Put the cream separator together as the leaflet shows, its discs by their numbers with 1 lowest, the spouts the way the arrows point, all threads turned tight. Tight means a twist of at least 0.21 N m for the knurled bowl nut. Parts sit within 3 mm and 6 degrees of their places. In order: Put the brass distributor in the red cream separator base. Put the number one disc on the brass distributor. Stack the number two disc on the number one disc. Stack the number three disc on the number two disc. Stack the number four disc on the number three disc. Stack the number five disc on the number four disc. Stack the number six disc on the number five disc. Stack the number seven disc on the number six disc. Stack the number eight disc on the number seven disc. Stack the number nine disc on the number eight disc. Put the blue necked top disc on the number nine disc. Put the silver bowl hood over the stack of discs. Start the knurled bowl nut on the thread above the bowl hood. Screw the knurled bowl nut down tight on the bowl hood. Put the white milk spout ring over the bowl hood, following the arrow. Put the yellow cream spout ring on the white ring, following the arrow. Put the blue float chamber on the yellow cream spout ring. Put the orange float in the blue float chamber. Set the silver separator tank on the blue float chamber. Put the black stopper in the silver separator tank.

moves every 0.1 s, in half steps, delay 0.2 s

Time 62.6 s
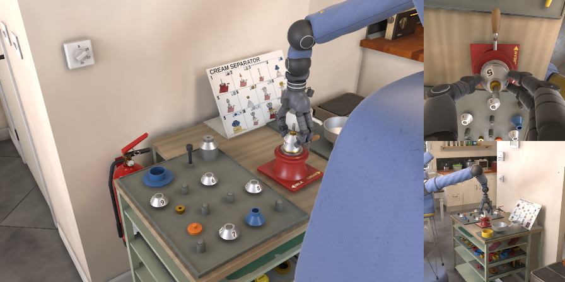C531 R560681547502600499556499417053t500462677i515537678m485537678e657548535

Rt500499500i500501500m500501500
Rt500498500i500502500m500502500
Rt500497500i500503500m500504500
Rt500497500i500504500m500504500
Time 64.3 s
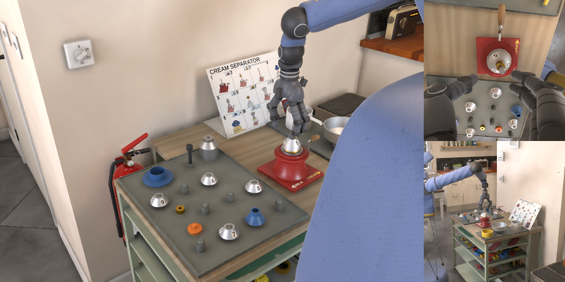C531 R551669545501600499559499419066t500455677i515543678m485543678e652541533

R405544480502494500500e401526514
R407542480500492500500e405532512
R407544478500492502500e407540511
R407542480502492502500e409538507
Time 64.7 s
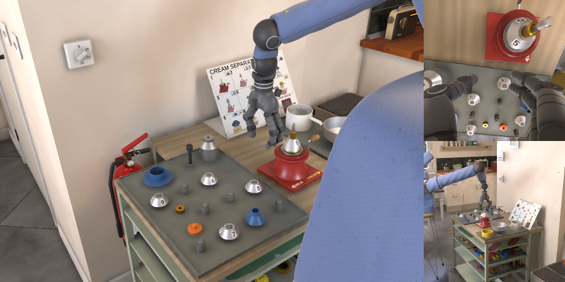C531 R529679541502600499563498423066t500455677i515544678m485543678e626547537

R407544480502492502500e408540503
R405544480500492502500e406540498
R407544480500494502500e408542495
R413542483502494500500e412538491
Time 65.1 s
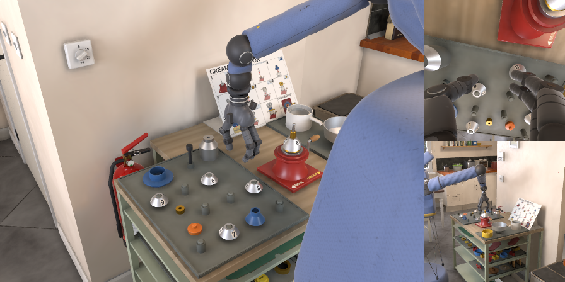C531 R509688537502600499568498426066t500455677i515544678m485543678e606554537

R421536483502494502500e422538489
R433528486502494502500e435530488
R449522489
R466514492502498502500
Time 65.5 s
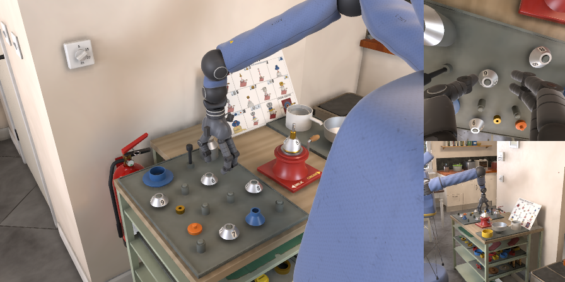C531 R492697534502600499571498430066t500455677i515544678m485543678e589560534

R480508493
R490502495500498500500
hold
hold
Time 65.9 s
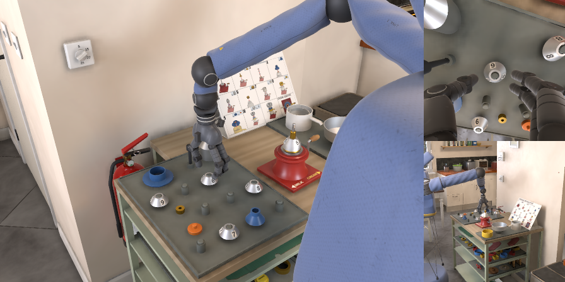C531 R487699533501600499572499430066t500455677i515544678m485543678e584563533

R500498498
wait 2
R502510500t500502500i500499500m500499500
R502522502502500500500t500505500i500496500m500496500
R502538502t500502500i500499500m500499500
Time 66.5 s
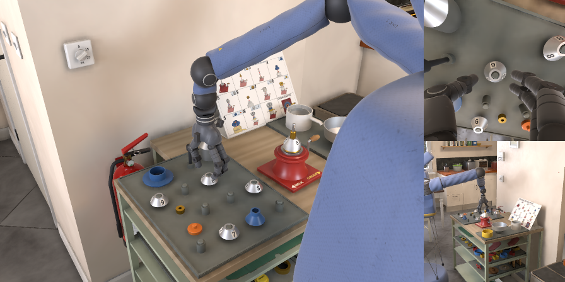C531 R487700533501600499572498431066t500455677i515544678m485543678e583563533

R500544500t500504499i500496499m500496499
R500536498t500499500i500499500m500499500
R498520498t500499500m500501500
R500508498i500501500m500501500
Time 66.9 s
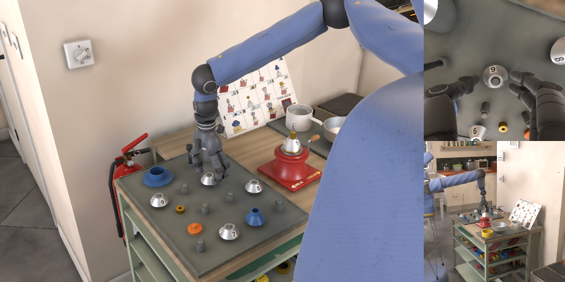C531 R487708533501600500572499431059t500459676i515540678m485540678e582569534

R500502498i500501500m500501500
hold
Rt500504500i500496500m500496500
Rt500505500i500495500
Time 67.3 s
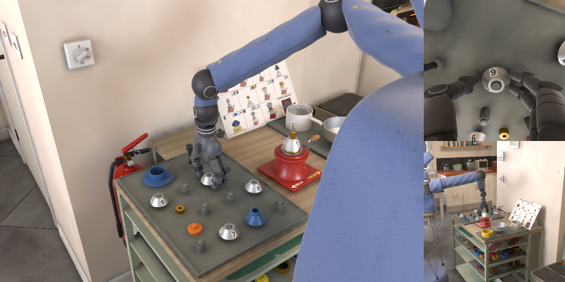C531 R487710534501600500572499431061t500458676i515541678m485541678e582570534

Rm500495500
Rt500505500i500495500m500495500
Rt500501500i500499500m500499500
Rt500504499i500497499m500498499
Rt500505499m500497499
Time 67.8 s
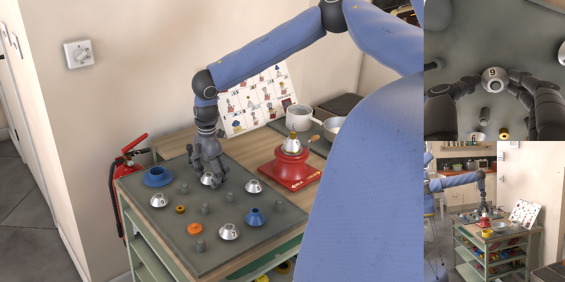C531 R487710534501600500572499431053t500462677i515537678m485538678e582570534

Ri500496500m500496500
Rt500505499i500496500m500496500
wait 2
R500488496
R500478496
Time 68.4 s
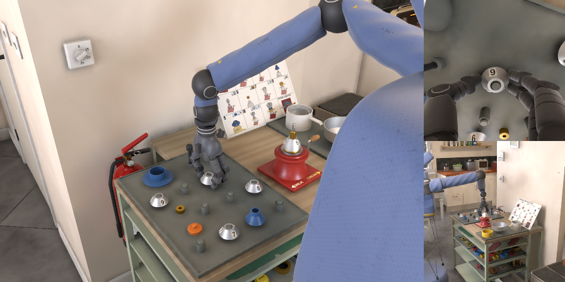C531 R487710534501600500572499431052t500462676i515537678m485537678e582570534

R504460498
R512446501500502500500
R534432504500504500500e542456504
R558424507500504500500e564448508
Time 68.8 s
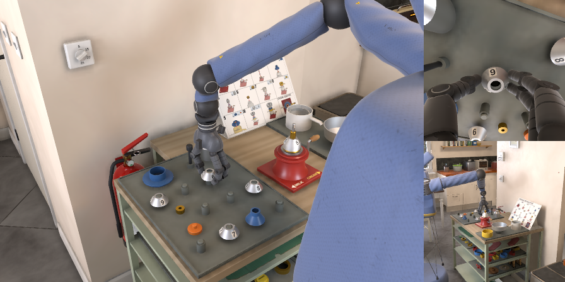C531 R489703534501600500572499430052t500462676i515537678m485537678e585565534

R578426511500506500500e578448509
R585436513498508500500
R589442513498508498500
R591444513498508498500
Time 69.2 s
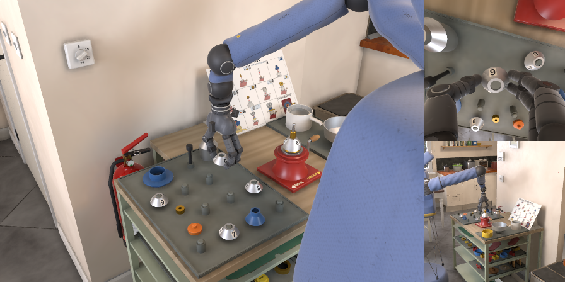C531 R501690536500600500569500428052t500462676i515537678m485537678e597556535

R591444513500506498500
R593444514500506498500e592462495
R591444513500508498500e593462491
R591444513500508498500e595468490
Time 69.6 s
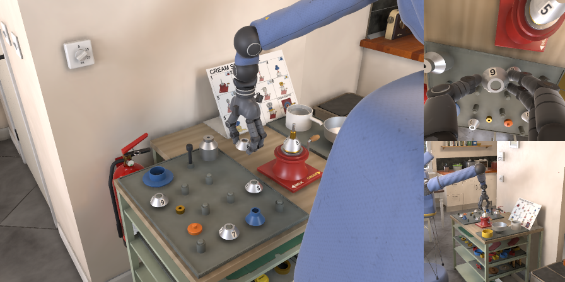C531 R523677540500600500565500424052t500462676i515537678m485537678e623546536

R593444514498508498500e597474488
R591446513498508498500e593474484
R585448513500508498500
R581454511500506498500
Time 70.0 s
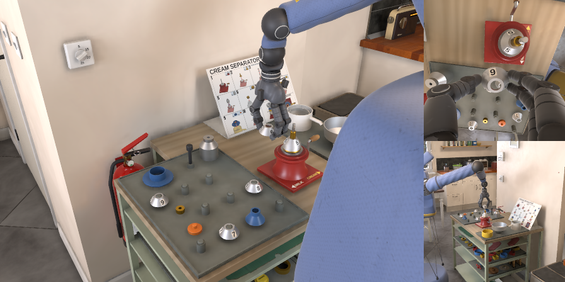C531 R543666543500600500560500420052t500462676i515537678m485537678e644539533

R570466510500506498500
R556482507
R534500504498502498500
R514510501
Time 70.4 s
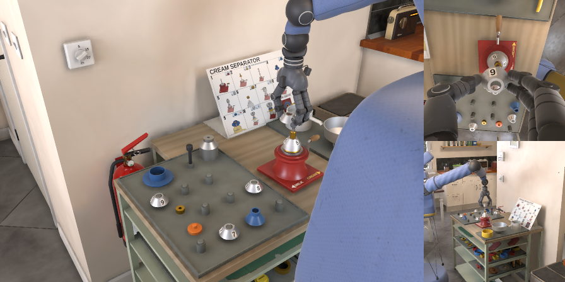C531 R558659546500600500557500418052t500462676i515537678m485537678e660537530

R502508500500502498500
hold
hold
hold
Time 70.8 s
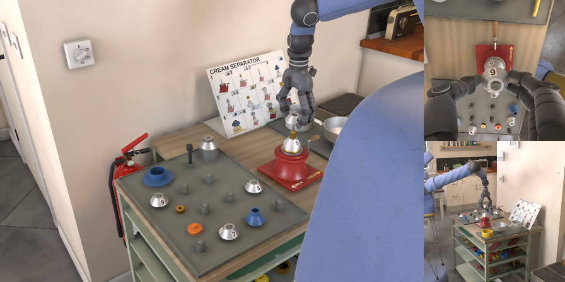C531 R560661547501600499556499417052t500462676i515537678m485537678e661538530

R500510496
R500524498e498514508
R498544498e493524512
R498558500e493534516
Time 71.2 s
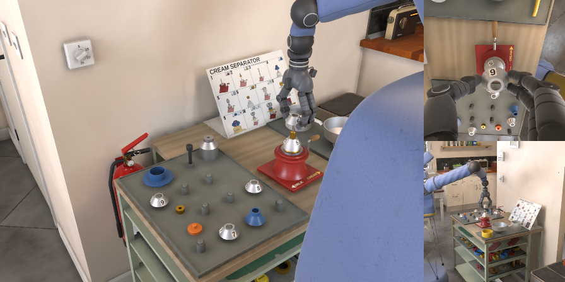C531 R561662546501600499556499417052t500462676i515537678m485537678e661538530

R498558498e495538518
R498548498e497534516
R500538496e497528512
R500534496e497524510
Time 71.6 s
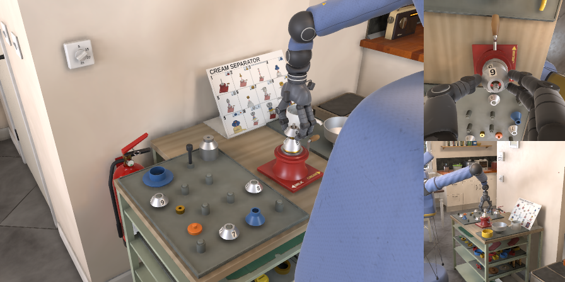C531 R560675547501600499556499417052t500462676i515537678m485537678e658545534

R498522498
R498516498t500503499i500497499m500497499
Rt500501500i500499500m500499500
R498500498t500499500i500501500m500501500
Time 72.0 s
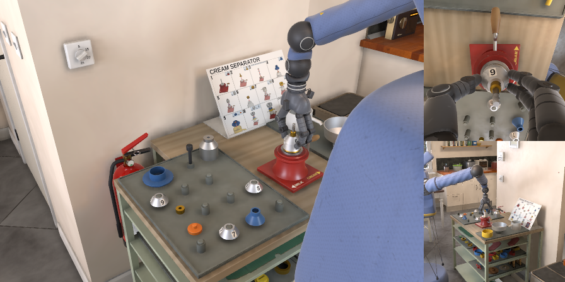C531 R560681547501600499556499417052t500462676i515537678m485537678e657548535

Rt500498500i500502500m500502500
Rt500497500i500504500m500504500
Rt500496500i500504500m500504500
hold
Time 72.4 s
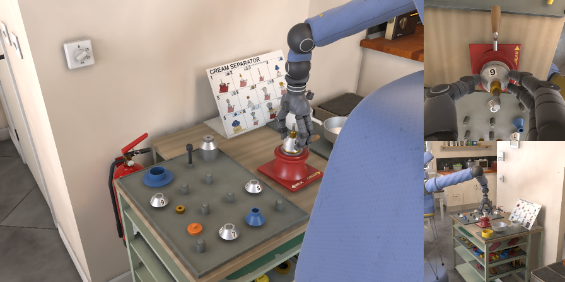C531 R560682547501600499556499417057t500460677i515539678m485539678e657549536

Ri500502500
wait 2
R500486496
R498472494t500497500i500502500m500502500
R489460483
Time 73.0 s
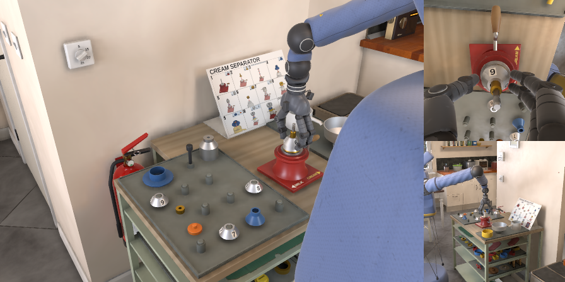C531 R560681547501600499556499417062t500457677i515542678m485542678e657548535

R476460467t500498500i500502500
R457480443e466488502
R440506424e445500509
R435522414e433512514
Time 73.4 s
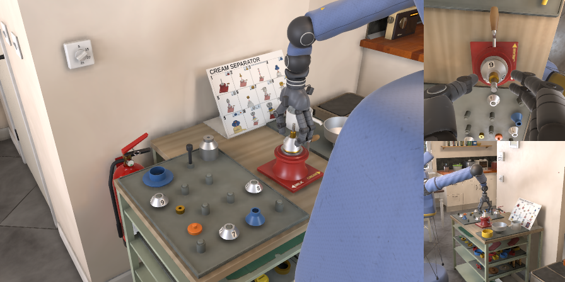C531 R557674542501600500556499417066t500455676i515543678m485544678e654544535

R435526414e429514514
R437526416e427518514
R437528414e425524514
R437528414e421522509
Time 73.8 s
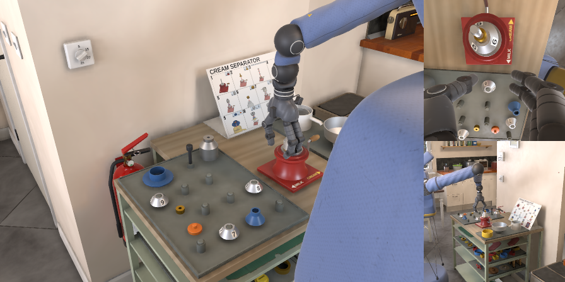C531 R546678527502600500556499417067t500455676i515544678m485544678e642545536

R437528416e416520505
R437526416
R437526414
R437528414
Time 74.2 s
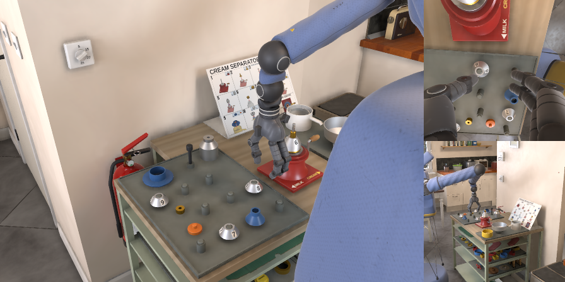C531 R531685508502600500556499417067t500455676i515544678m485544678e618550537

R437528414e408526493
R437528416e409526489
R437526418e411530487
R441526420e415532485
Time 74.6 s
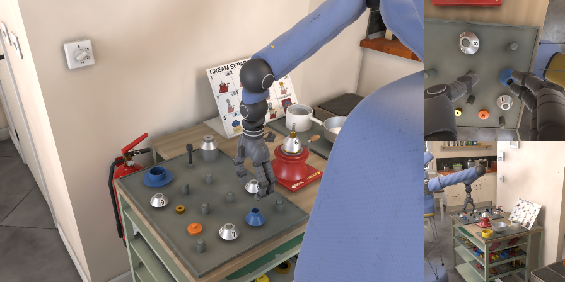C531 R520691492502600500556499417067t500455676i515544678m485544678e602554536

R446524427e423528483
R456518439500500502500e437524482
R465514452e451522485
R476508467e469514490
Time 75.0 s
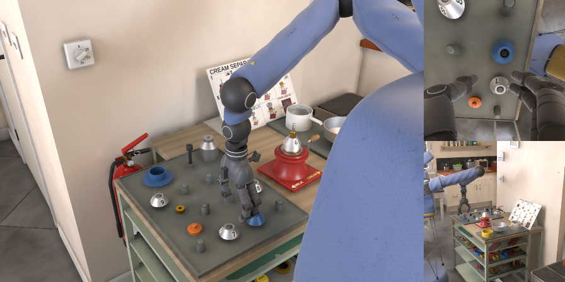C531 R506697474502600500556499417067t500455676i515544678m485544678e579561531

R485504479
R493502488
hold
hold
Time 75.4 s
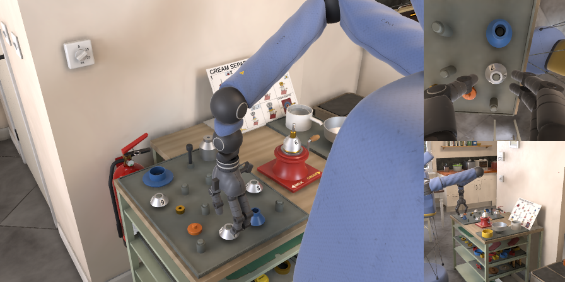C531 R502699468501600500556499417067t500455676i515544678m485544678e574562529

hold
R500508500t500502500i500499500m500499500
R502522500t500505500i500496500m500496500
R502538498t500501500i500499500m500499500
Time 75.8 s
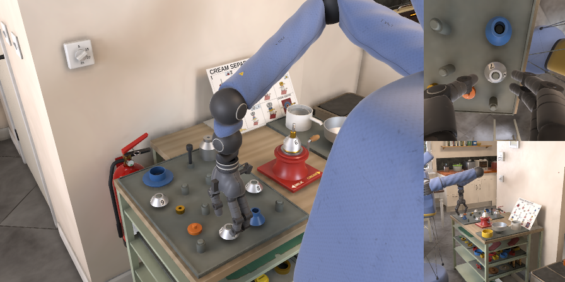C531 R501700468501600500556499417067t500455676i515544678m485544678e574563529

R500544498t500504500i500496500m500496500
R498536498t500499500i500499500m500499500
R498522498t500499500
R500508498t500499500i500501500m500501500
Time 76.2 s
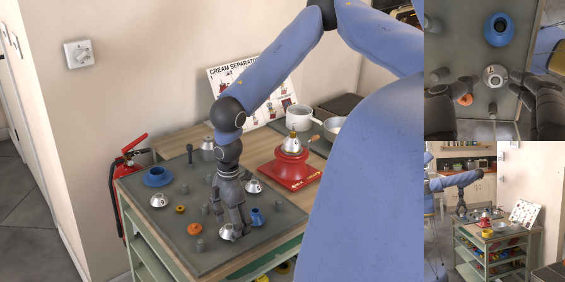C531 R502708468501600500556499417060t500458677i515541678m485541678e572570530

hold
hold
Rt500504500i500496500m500496500
Rt500505500i500495500m500495500
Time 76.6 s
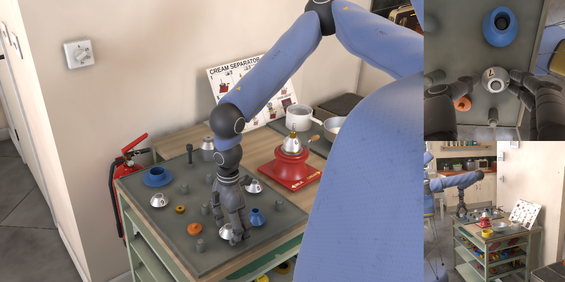C531 R502710468501600500556499417061t500457677i515541678m485541678e572571530

Rt500505500i500495500m500495500
Rt500505500i500495500m500499500
Rt500502500i500498500m500498500
Rt500505499i500496499m500496499
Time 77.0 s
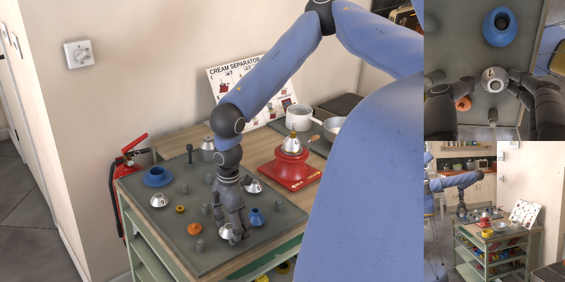C531 R502710468501600500556499417054t500461677i515538678m485538678e572571530

Rm500495499
Rt500506499i500495499m500494499
Rm500495499
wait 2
R498490498
R498478498
R502462500e514470501
R508446506e524458501
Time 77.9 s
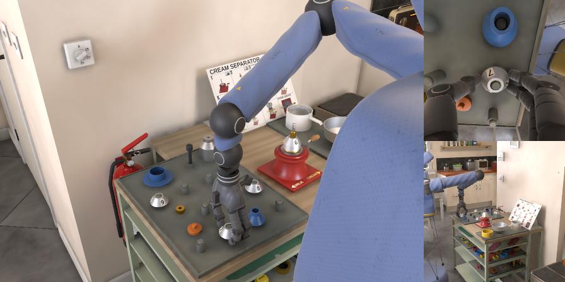C531 R502709468501600500556499417053t500462677i515537678m485537678e573569530

R519430523e548448509
R532420540e571440514
R543426557e587446517
R552436567e595454518
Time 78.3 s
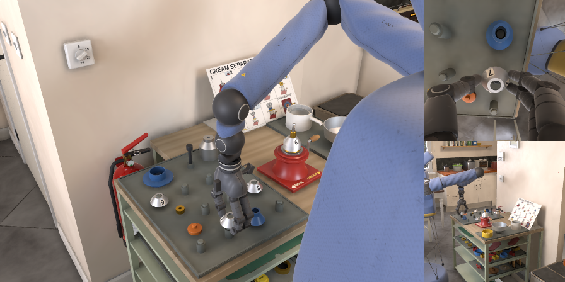C531 R505697472501600500556500417053t500462677i515537678m485537678e582558531

R556446571e601462518
R556452575e599468514
R559458578e601472512
R559460578e600474508
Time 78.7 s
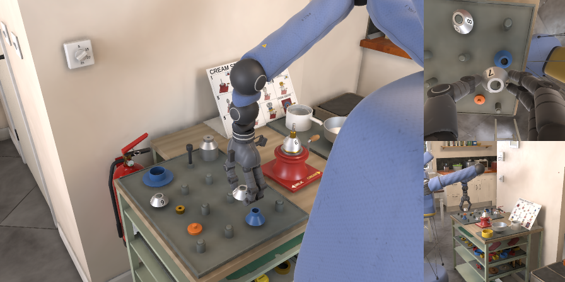C531 R516684487500600500556500417053t500462677i515537678m485537678e603549535

R560460576e596478504
R559460578e596478500
R559458580
R559460580
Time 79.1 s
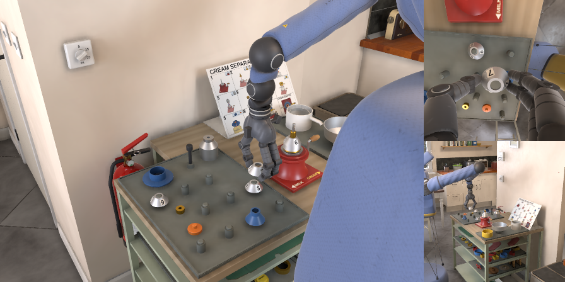C531 R527677501500600499556499417053t500462677i515537678m485537678e619545536

R559460578
R559460578e579484489
R559458578e575482484
R557460578e569486484
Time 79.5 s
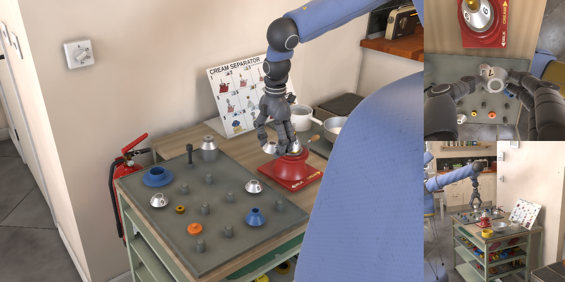C531 R541668521500600499556499417053t500462677i515537678m485537678e643540534

R556462573e563490486
R552468569
R545480557
R535494544
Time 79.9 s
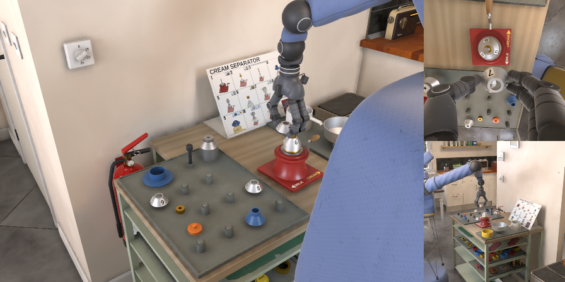C531 R554660538500600499556499417053t500462677i515537678m485537678e657537531

R521506525
R507512510
hold
R498500498
